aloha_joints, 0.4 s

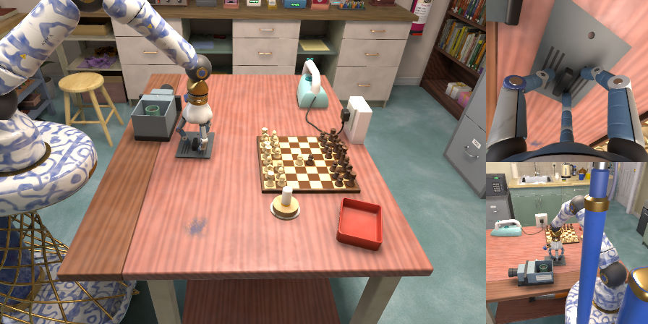R joints -24 44 0 94 2 46 24, 500 209 27, -8 0 -100, 100 -2 -8, 48, tips 0 -30 147, 29 17 146, -29 16 147. Torso joints 497. Base. Camera 647 -691 637, 0 79 -61, 100 1 2
[-0.421, 0.770, 0.008, 1.635, 0.038, 0.810, 0.422, 0.34, 0.000, -0.030, 0.147, 0.029, 0.017, 0.146, -0.029, 0.016, 0.147, 0.497, 0.000, 0.000, 0.000]

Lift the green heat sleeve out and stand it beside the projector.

[-0.430, 0.641, 0.005, 1.638, 0.033, 0.923, 0.435, 0.41, 0.000, -0.037, 0.147, 0.032, 0.018, 0.146, -0.032, 0.019, 0.147, 0.497, 0.000, 0.000, 0.000]
